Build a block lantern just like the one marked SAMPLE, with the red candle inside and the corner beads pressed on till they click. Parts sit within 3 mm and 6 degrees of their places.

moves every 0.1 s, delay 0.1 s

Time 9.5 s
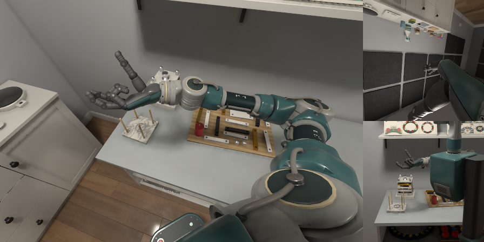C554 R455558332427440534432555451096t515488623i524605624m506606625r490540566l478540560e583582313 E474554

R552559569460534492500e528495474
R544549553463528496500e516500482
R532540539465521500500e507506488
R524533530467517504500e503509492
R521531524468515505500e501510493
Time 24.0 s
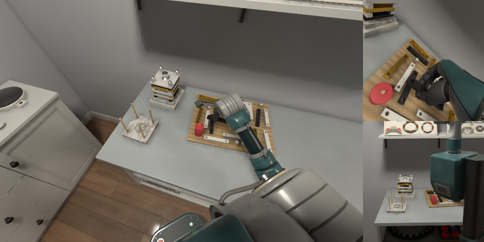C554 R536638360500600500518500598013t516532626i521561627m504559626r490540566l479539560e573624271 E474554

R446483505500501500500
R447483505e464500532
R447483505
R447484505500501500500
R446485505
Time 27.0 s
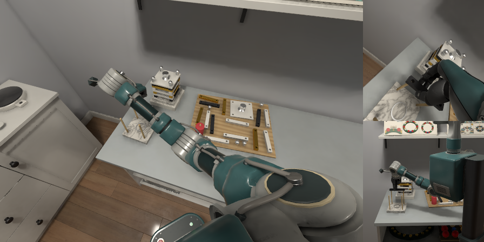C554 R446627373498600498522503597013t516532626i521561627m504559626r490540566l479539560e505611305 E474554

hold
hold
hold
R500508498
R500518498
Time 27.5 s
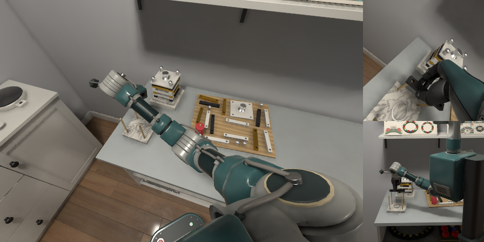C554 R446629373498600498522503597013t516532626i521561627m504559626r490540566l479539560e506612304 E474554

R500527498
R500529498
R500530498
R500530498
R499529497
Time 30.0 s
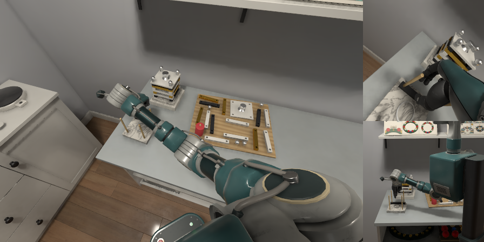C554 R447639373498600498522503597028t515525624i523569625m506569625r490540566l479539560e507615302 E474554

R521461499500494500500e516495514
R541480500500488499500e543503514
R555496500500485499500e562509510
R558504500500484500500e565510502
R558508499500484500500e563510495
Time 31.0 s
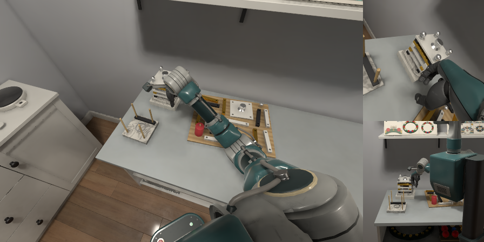C554 R490626373499600499479501598028t515526624i524568625m506569625r490540566l479539560e553617302 E474554

R558508500500484500500
R558508499500484500500
R558509499500484500500
R558509499500484500500
R558509499500485500500e535482478
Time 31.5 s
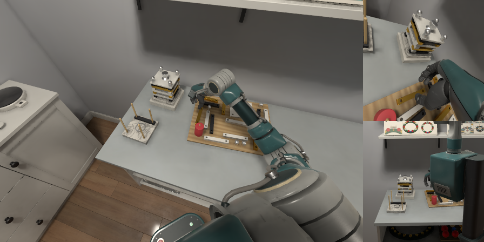C554 R520630373500600499452500588028t515526624i524568625m506569625r490540566l479539560e580610291 E474554

R557509499500485500500e524489479
R557510498500484500500e518493482
R557511498500484500500e516491487
R557511498500484499500e514489492
R557511499500484499500e510488498
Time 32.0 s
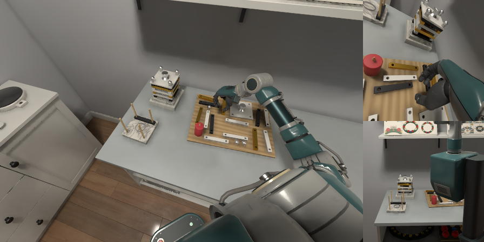C554 R549635373499600500429500571028t515526624i524568625m506569625r490540566l479539560e593604281 E474554

R557511498500484499500e507489503
R557511498500484499500
R556511497499483500500
R556510498499483500500
R555511499500484499500
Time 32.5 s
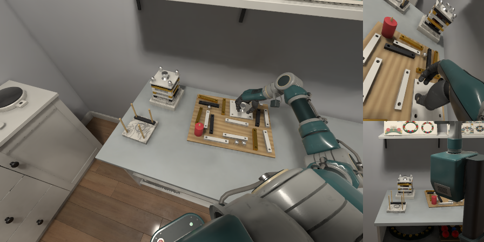C554 R578641373500600500412500547028t515526624i524568625m506569625r490540566l479539560e597598283 E474554

R552512498500485499500
R537517497500489499500
R520521497500493499500
R507516497
hold
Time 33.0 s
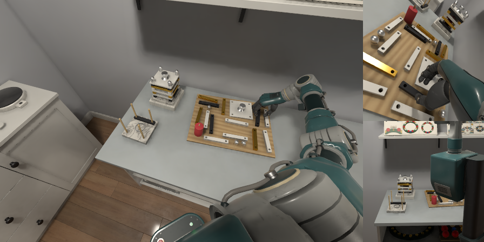C554 R600649373499600500404499527028t515526624i524568625m506569625r490540566l479539560e594591295 E474554

hold
hold
hold
R498508498
R497515498
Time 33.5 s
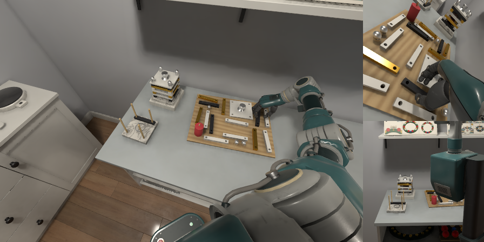C554 R601651373500600500404500527028t515526624i524568625m506569625r490540566l479539560e593591296 E474554

R497517498
R498513498
R498508497
hold
Ri500502500m500501501
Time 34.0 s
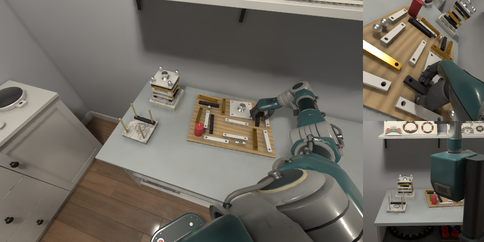C554 R601657374500600501404500527026t515526624i524567625m506567624r490540566l479539560e590592300 E474554

hold
R499501497i500503500m500502501
R499495497i500503501
R499487497i501503501m500502502
R499481498m500501501
R499481497i500499500
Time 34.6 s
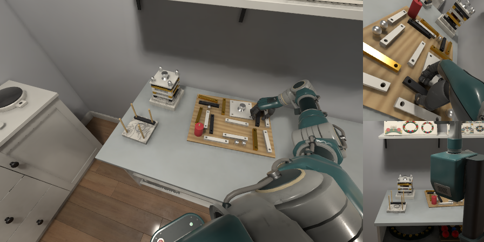C554 R601655373500600500404500527029t515526624i524569626m506569626r490540566l479539560e591592298 E474554

R498488497m500499499
hold
hold
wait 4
R499498497
hold
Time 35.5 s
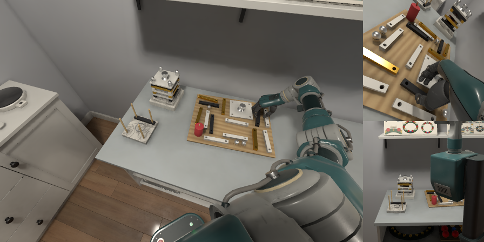C554 R601651373500600500404500527028t515526624i524568626m506568625r490540566l479539560e593591296 E474554

hold
R498499497
hold
R499504497
R499511498
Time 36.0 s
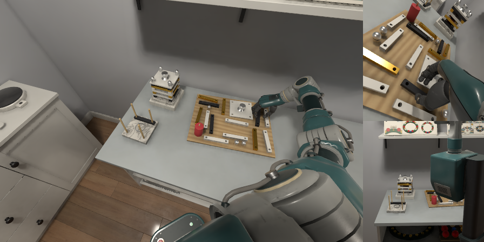C554 R601651373500600500404500527028t515526624i524568626m506568625r490540566l479539560e593591296 E474554

R499517498
R498516498
R499511497
hold
hold
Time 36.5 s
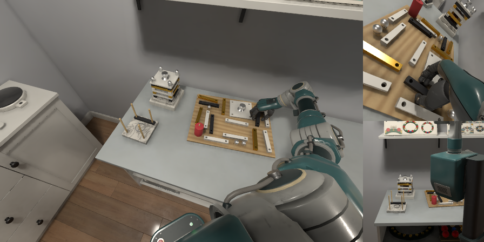C554 R601657374500600501404500527027t515526624i524568625m506567624r490540566l479539560e590593299 E474554

hold
R499494497m500502501
R499487497i500501500
R499481498
R499481497m500499500
R498488497m500499500
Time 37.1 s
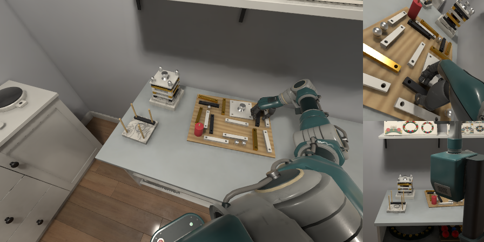C554 R601654373500600500404500527028t515526624i524569625m506569625r490540566l479539560e592592297 E474554

R498495498
hold
hold
R501507495
R502515494
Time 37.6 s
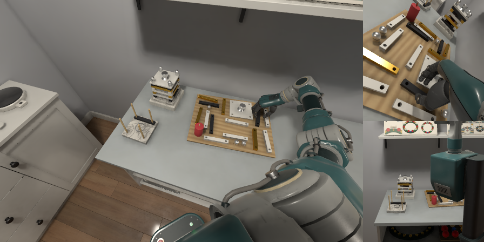C554 R601651373500600500404500527028t515526624i524569625m506568625r490540566l479539560e593592296 E474554

R500517494
R498513496
R498507497
R499502498
hold
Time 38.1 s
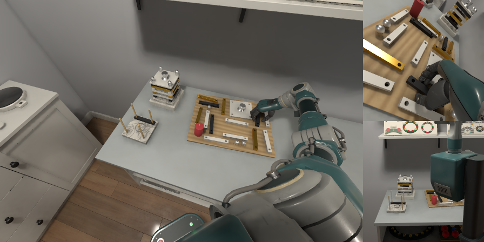C554 R601658372500600500404500527027t515526624i524569625m506567625r490540566l479539560e591593297 E474554

Rm500501500
Rm500502500
R499498498m500502501
hold
R499497498
Rm500502501
hold
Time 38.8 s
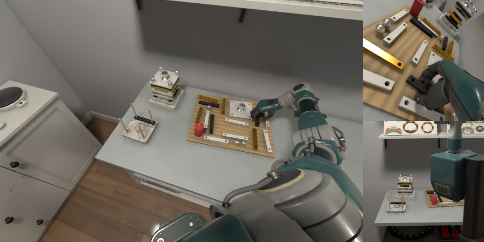C554 R601658372500600500404500527028t515526624i524569625m506568625r490540566l479539560e591593298 E474554

Rm500501500
hold
Rt501507500i497493500m498501499
Rt501508500i498493500m498490500
Ri498493500m498491500
Ri499494500m499490500
Rt500504500i499492499
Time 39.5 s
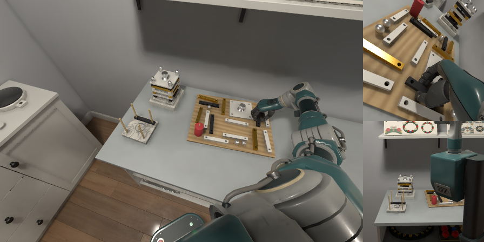C554 R601657372500600500404500527016t516532625i521563626m504563626r490540566l479539560e591593297 E474554

Rt500507499i499491499m500493498
Rt500510499i500489498m501492498
Rt500513497i500488497m501491497
Rt500516495i500490496m501492496
R499500497t500518494i500496498
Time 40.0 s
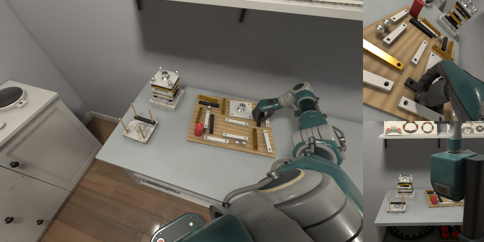C554 R601657372500600500404500527013t516530626i521558627m504558626r490540566l479539560e591593298 E474554

hold
hold
hold
R496484497500499500500
R491470497500498500500
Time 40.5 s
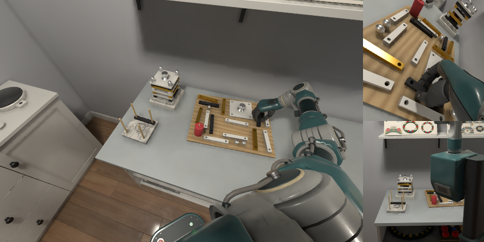C554 R601657372500600500404500527013t516531625i522560626m504559626r490540566l479539560e591593297 E474554

R477463495500494500500e514495486
R460468492500490501500
R448475490500486501500
R444481489500485501500
R442485489500484501500
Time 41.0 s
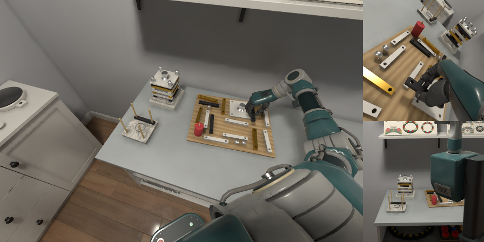C554 R584642369501600500401501510013t516532625i522560626m504559626r490540566l479539560e596593290 E474554

R442486489500484501500
R442486490500484501500
R442485490500484501500
R442485490500485501500
R442486489500485501500
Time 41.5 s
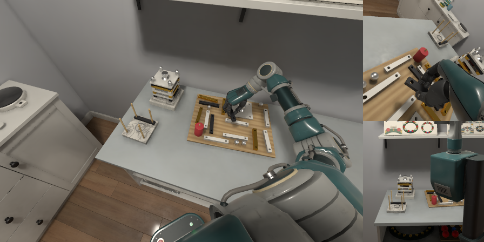C554 R555635364501600500402501482013t516532625i522560626m504559626r490540566l479539560e593596292 E474554

R442486489500484501500
R441486489500484501500
R442487490500484501500e476500524
R442487490500484500500e476496525
R442487489500484500500e475494526
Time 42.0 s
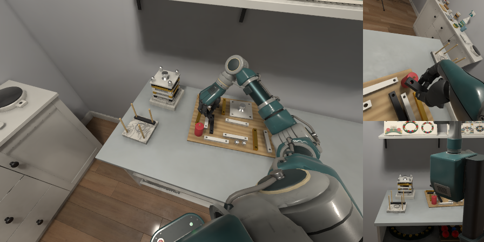C554 R526629359501600500411501455013t516532625i522560626m504559626r490540566l479539560e582600302 E474554

R442488488499485501500e470496526
R442488488499485501500e467494526
R442489489500484500500e463493526
R442489489500484500500e461491525
R443489488500484501500e457491523
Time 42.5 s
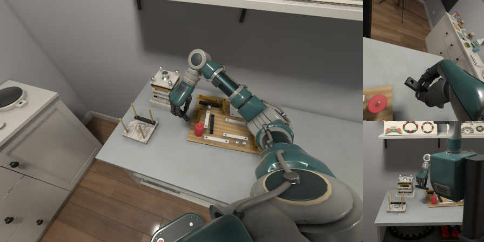C554 R496623354502600500427501432013t516532625i522560626m504559626r490540566l479539560e566596315 E474554

R443489488500484501500e455488522
R442490488500484500500e452485520
R442490489500485500500e449481519
R442490488501485500500e447480515
R444490489501485500500e443482509
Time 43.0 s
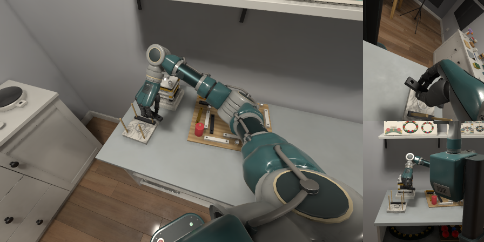C554 R467618349502600499449500414013t516532625i522560626m504559626r490540566l479539560e542589326 E474554

R446491489500485500500e441484503
R458499490500488500500
R471507493501492500500
R487507496501496501500
hold
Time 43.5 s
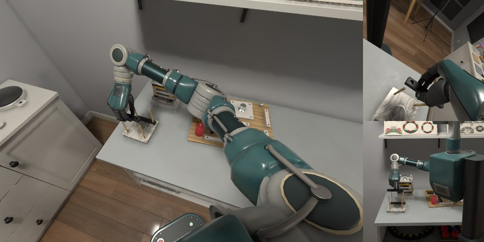C554 R446618345502600500468501405013t516532625i522560626m504559626r490540566l479539560e518583328 E474554

R501500498500500500500
hold
hold
hold
hold
R500500500
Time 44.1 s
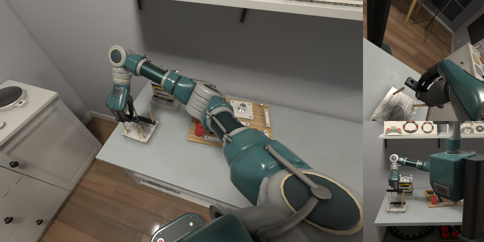C554 R446618345502600500468501405013t516532625i522560626m504559626r490540566l479539560e516583328 E474554

hold
hold
hold
R501507500500499500500
R502515501499497501500
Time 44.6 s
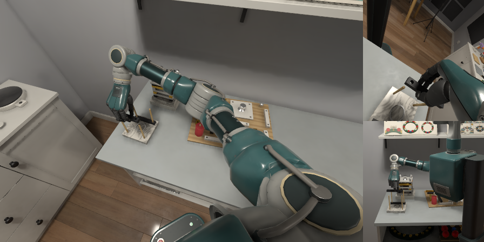C554 R446618345502600500468501405013t516532625i522560626m504559626r490540566l479539560e516583328 E474554

R502519500
R501515499
R500511498
R499507498
R499506499
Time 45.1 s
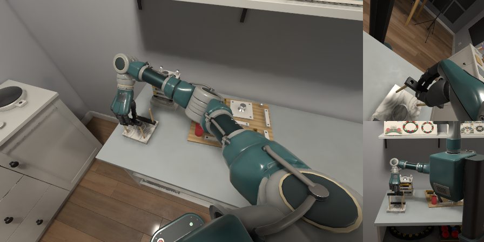C554 R446626346501600499471499404013t516532625i522560626m504559626r490540566l479539560e516585327 E474554

R500505499
hold
hold
hold
R500509498
R500519498
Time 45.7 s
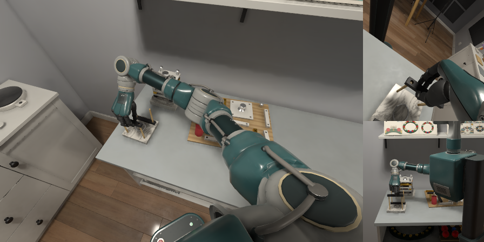C554 R446628346501600499470499404013t516532625i522560626m504559626r490540566l479539560e516586326 E474554

R500527498
R500529498t498503499i499497499m500499500
R501529498t497505498i499496498m499499499
R501530498t498508498i498496498m499498499
R500530498t498511497i499495498m500496498
